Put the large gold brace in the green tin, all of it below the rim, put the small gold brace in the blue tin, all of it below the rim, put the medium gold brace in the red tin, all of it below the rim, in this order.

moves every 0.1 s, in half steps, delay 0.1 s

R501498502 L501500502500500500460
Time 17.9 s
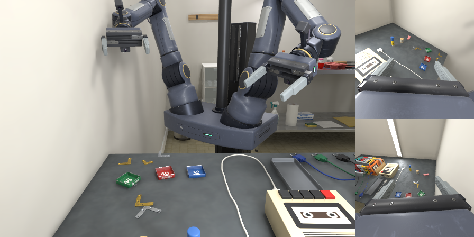C519 R459506427522539411403499476110e470459551 L549531396421549464453488587110e587457480

L493502500500500500460
L477508497503500501460
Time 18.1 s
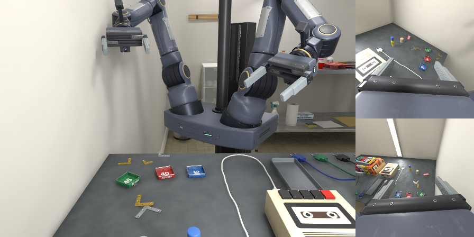C519 R459506428522539411403499476110e470459551 L549531396421549464453488587110e587457480

L455518489507496500500
L433528483511488498500
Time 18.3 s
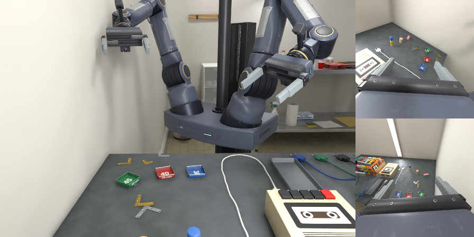C519 R459506428522539411403499476110e470459551 L545532395421549464452486587102e588457479

L416536479511482496460
L408538477514476492460
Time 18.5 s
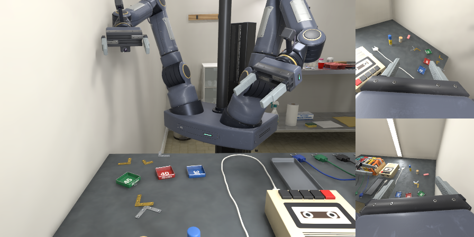C519 R459506428522539411403499476110e470459551 L537536393423552463448483584073e589457476

L405540479516472491460
L405540479517468490469
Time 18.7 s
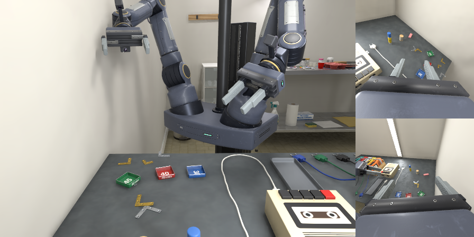C519 R459506428522539411403499476110e470459551 L526540390428556459440481578044e591457471

L417536481515468489500
L431528484511472491500
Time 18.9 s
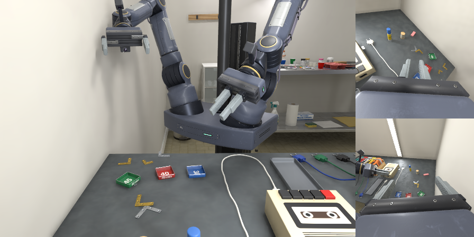C519 R459506428522539411403499476110e470459551 L516545387436562455431478569020e593457462

R501500502 L440522488508474493500
L434526485505470493500
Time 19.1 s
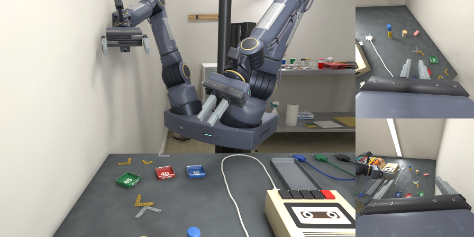C519 R459506427522539411403499476110e470459551 L509548386443566451424478561020e592459452

L422534480504464491500
L414542478511464487500
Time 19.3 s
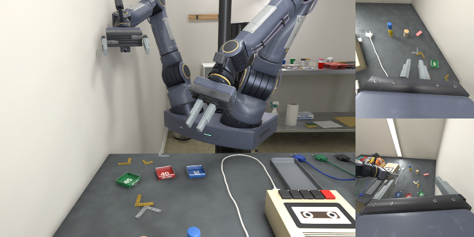C519 R459506428522539411403499476110e470459551 L502551384451568446416480551020e590461441

L415546480520466482500
L416554482526468478500
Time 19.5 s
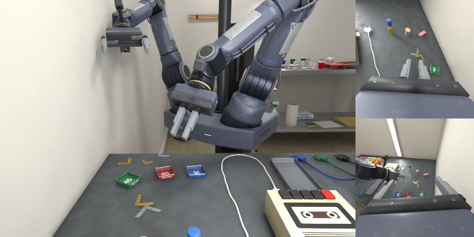C519 R459506427522539411403499476110e470459551 L492556381462574444409482538020e581467426

L418560482529470479500
L427564485526472481500
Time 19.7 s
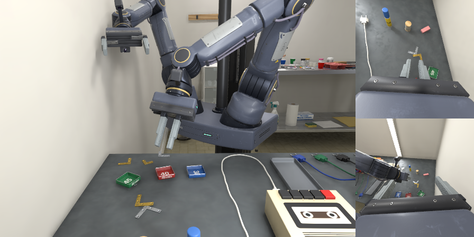C519 R459506427522539411403499476110e470459551 L483563379475582449404487525020e569474415

L439564487522476483500
L455560489518482487500
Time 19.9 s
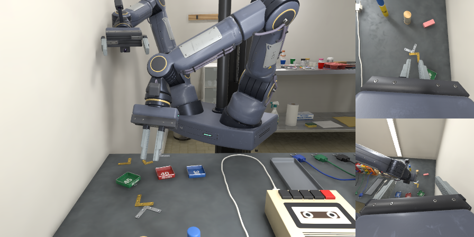C519 R459506427522539411403499476110e470459551 L475570377487588455401492514020e556482408

L473556493515484489500
L486546496511488491500
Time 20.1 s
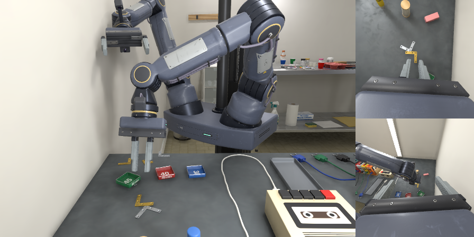C519 R459506427522539411403499476110e470459551 L470577376494592460400496507020e547489405

L496532500509492495500
L500516500503496498500
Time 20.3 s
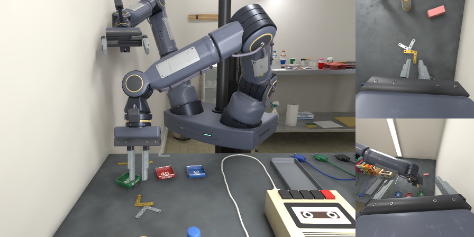C519 R459506427522539411403499476110e470459551 L469582376499593464400500503020e542494403

L503504501500498500500
R501498502
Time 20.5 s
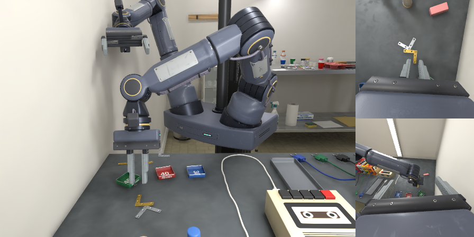C519 R459506427522539411403499476110e470459551 L469583376500594465400500501020e541496403

hold
hold
hold
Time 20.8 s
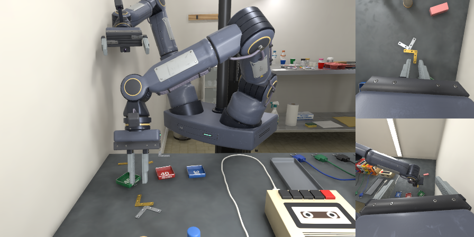C519 R459506428522539411403499476110e470459551 L469583376500594465400500501020e541495403

hold
L503496501
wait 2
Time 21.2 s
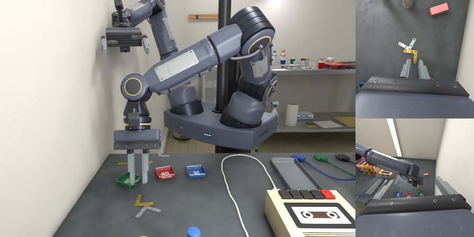C519 R459506428522539411403499476110e470459551 L469583376500594465400500501020e541495403

L500502500
L499514498
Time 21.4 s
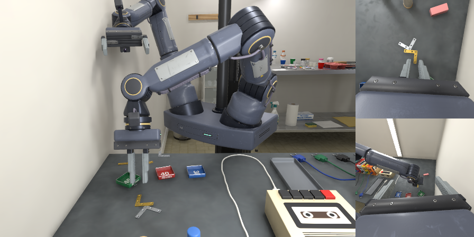C519 R459506428522539411403499476110e470459551 L469583376500594465400500501020e541495403

L499528494
L500534493
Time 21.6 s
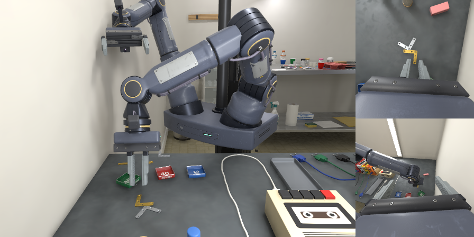C519 R459506428522539411403499476110e470459551 L469585376500594465400500501020e540496402

L500536496
L500528500
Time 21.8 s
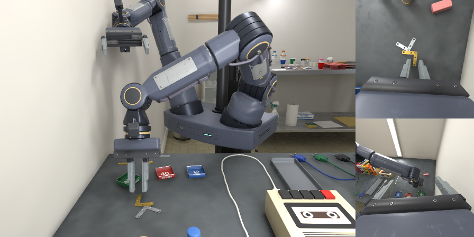C519 R459506427522539411403499476110e470459551 L469589375500594465400500501020e539498402

L501520502
L503508501
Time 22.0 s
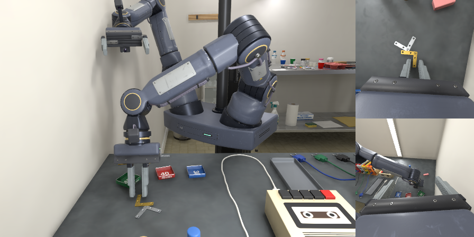C519 R459506428522539411403499476110e470459551 L469593375500594465400500501020e538500401

L503502501
hold
hold
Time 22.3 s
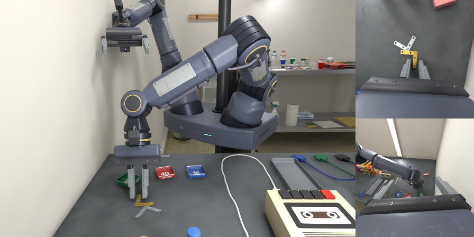C519 R459506428522539411403499476110e470459551 L469593375499594465400500501020e538500401

L503500501500500500480
hold
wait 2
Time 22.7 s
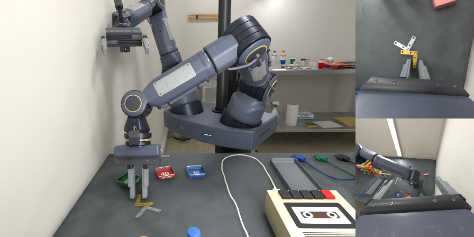C519 R459506428522539411403499476110e470459551 L469593375499594465400500501018e538500401

hold
hold
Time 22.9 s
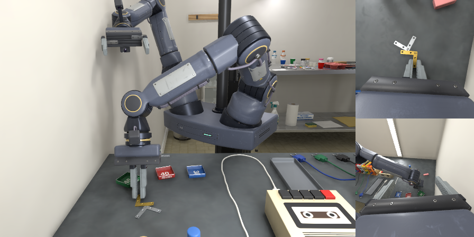C519 R459506428522539411403499476110e470459551 L469593375499594465400500501009e538500401

L501494502
L501480502
L499462505504506500500
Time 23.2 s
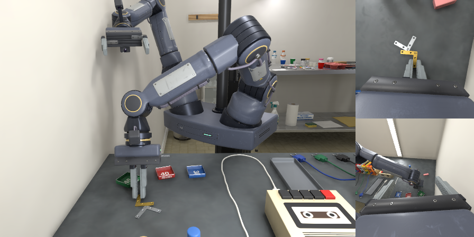C519 R459506427522539411403499476110e470459551 L469593375499594465400500501009e538500401

L494448513512516500500
L485448527516524500500
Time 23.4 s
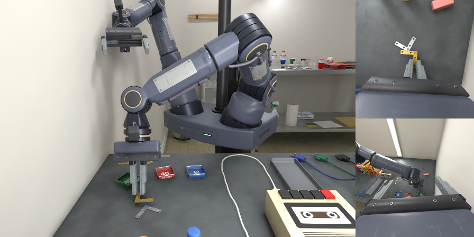C519 R459506427522539411403499476110e470459551 L469589375499594466400500503009e539499401

L480462541519530501500
L475478549519532501500
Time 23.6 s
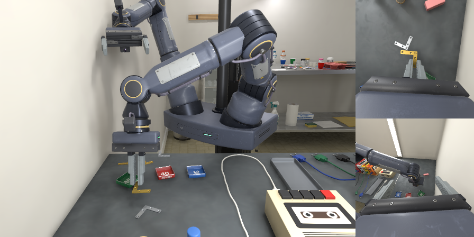C519 R459506428522539411403499476110e470459551 L467583377496596472401500512009e542497401

L474490552520534502500
L473498553520532502500
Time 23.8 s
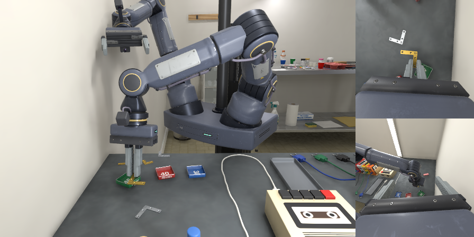C519 R459506428522539411403499476110e470459551 L465581383493598480403498524009e542497401

L474502552519530501500
L477504548514524501500
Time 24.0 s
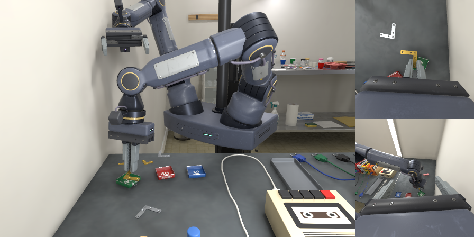C519 R459506428522539411403499476110e470459551 L461580388490599488407495536009e542499400

L480508541512518500500
L487512530508514502500
